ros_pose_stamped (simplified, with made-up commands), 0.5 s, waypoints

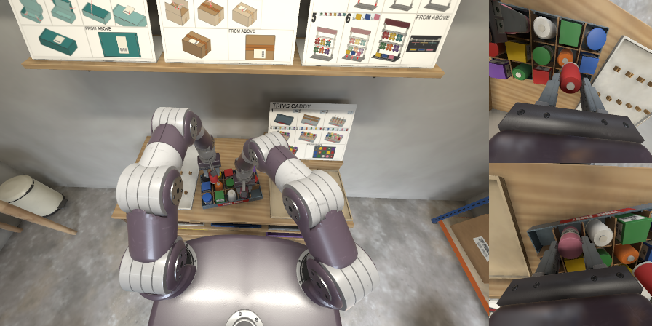R 439 24 910, 0 1 -100, -22 98 1, 43. L 485 175 979, 0 0 -100, -22 98 0, 41. Base. Camera 16 4 1757, 57 2 -82, 4 -100 0
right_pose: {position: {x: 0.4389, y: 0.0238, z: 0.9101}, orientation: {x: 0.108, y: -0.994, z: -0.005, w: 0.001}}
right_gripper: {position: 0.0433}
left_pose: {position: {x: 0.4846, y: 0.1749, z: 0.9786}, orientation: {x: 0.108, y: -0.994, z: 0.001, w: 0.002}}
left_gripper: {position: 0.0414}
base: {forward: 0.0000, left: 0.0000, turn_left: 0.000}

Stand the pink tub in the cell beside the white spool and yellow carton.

right_pose: {position: {x: 0.4389, y: 0.0245, z: 0.9008}, orientation: {x: 0.108, y: -0.994, z: -0.006, w: -0.001}}
right_gripper: {position: 0.0334}
left_pose: {position: {x: 0.4844, y: 0.1749, z: 0.9788}, orientation: {x: 0.108, y: -0.994, z: 0.001, w: 0.002}}
left_gripper: {position: 0.0301}
base: {forward: -0.0001, left: 0.0001, turn_left: 0.000}
